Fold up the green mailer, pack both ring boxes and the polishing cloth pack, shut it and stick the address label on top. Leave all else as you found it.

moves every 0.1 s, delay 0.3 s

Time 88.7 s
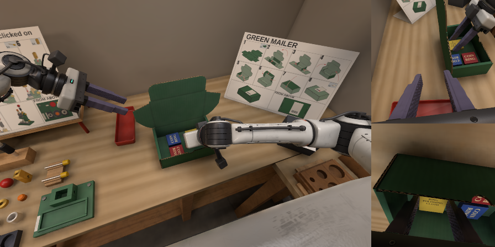C551 R505633341483583553405500470054e591571301 L445594347571567523530502405044e382547258 E483551

hold
hold
hold
R500498500
R500487500
R500474499
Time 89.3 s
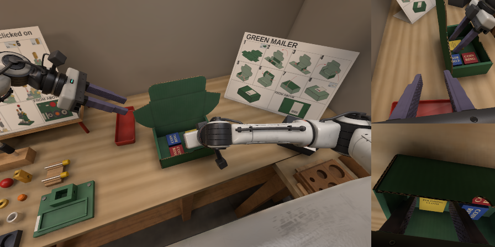C551 R505633341483583553405500470065e591571301 L445594347571567523530502405044e382547258 E483551

R500469498
R501469498500500500470
R501469499
R502469500499501500500e500485508
R508471502492506503500
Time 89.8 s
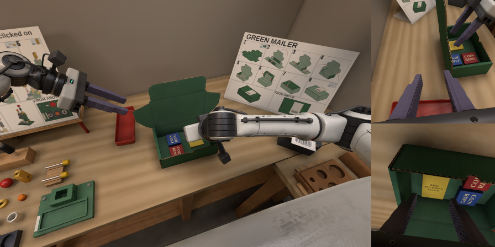C551 R505623341483583553405500470065e591568302 L445594347571567523530502405044e382547258 E483551

R515474503485512508500
R520480505479517511500
R525484507476519512500
R527486507475520513500
R527487507475520514500
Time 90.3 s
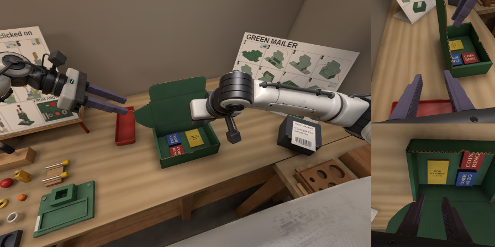C551 R510606342482589542402488483035e594560305 L445594347571567523530502405044e382547258 E483551

R527487507475520514500
R527487507475520513500
R528488507475520513500
R527487508475520513500
R522485512475520513500
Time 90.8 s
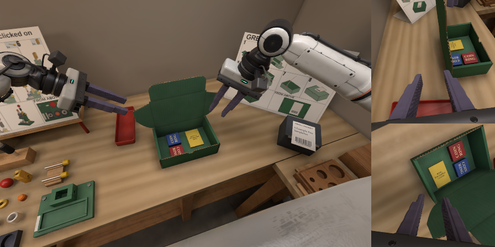C551 R525598346467594507411467532035e605554299 L445594347571567523530502405044e382547258 E483551

R516484516475520513500
R503483520475520513500
R492483522476521513500
R487484523476521513500
R487486522477519512500
